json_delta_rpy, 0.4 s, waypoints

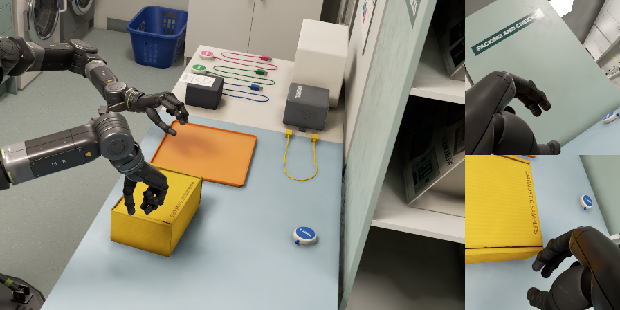R 607 -209 1024, -9 -11 -99, 64 75 -14, 20, tips 15 30 124, 24 65 125, 6 64 126, -10 40 66, -21 39 60. L 578 210 1005, 82 -28 -50, -47 16 -87, 40, tips 15 -19 124, 24 -74 126, 7 -74 125, -10 -40 66, -21 -39 60. Base. Camera 926 -1276 1853, -11 85 -52, 97 19 12

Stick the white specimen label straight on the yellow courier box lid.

{"right": {"position": {"x": 0.0, "y": -3.1, "z": -0.7}, "rotation": {"roll": 0.2, "pitch": 0.0, "yaw": 0.0}, "thumb": {"thumb_x": -0.1, "thumb_y": 0.2, "thumb_z": 0.0}, "ring": {"ring_x": 0.0, "ring_y": 0.0, "ring_z": 0.1}, "little": {"little_x": 0.4, "little_y": 0.0, "little_z": 0.0}}, "left": {"position": {"x": 0.0, "y": -2.7, "z": 0.4}, "rotation": {"roll": 0.2, "pitch": 0.0, "yaw": 0.0}, "thumb": {"thumb_x": 0.1, "thumb_y": 0.2, "thumb_z": 0.0}, "ring": {"ring_x": 0.1, "ring_y": 0.1, "ring_z": -0.5}, "little": {"little_x": 0.3, "little_y": 0.1, "little_z": 0.1}}, "base": {"forward": -0.1, "left": 8.6, "turn_left": 0.6}}
